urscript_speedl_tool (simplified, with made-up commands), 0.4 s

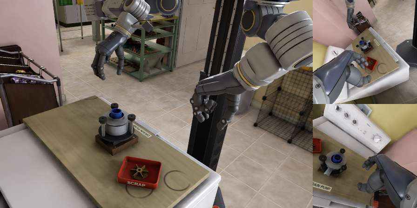R -134 340 791, 0 100 0, -78 0 -63, 50, tips 15 14 124, 24 79 125, 6 80 125, -10 40 66, -22 39 59. L 146 294 463, -1 100 0, 71 0 -71, 29, tips 15 -24 124, 24 -69 125, 6 -69 125, -10 -40 66, -21 -40 59. Base. Camera 567, 4 49 87, 100 -7 0

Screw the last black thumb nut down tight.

right: speedl(in_tool([-0.181, -0.016, -0.055, -0.01, -0.02, -0.18]), a=5)
right: rq_move(121)
right: set_thumb([0.000, 0.000, 0.000])
right: set_index([0.000, 0.000, 0.000])
right: set_middle([0.000, 0.000, 0.000])
right: set_ring([0.000, 0.000, 0.000])
right: set_little([0.000, 0.000, 0.000])
left: speedl(in_tool([0.000, -0.001, 0.000, 0.00, 0.00, 0.00]), a=5)
left: rq_move(177)
left: set_thumb([0.000, 0.000, 0.000])
left: set_index([0.000, 0.000, 0.000])
left: set_middle([0.000, 0.000, 0.000])
left: set_ring([0.000, 0.000, 0.000])
left: set_little([0.000, 0.000, 0.000])
set_base([0.000, 0.000, 0.000])
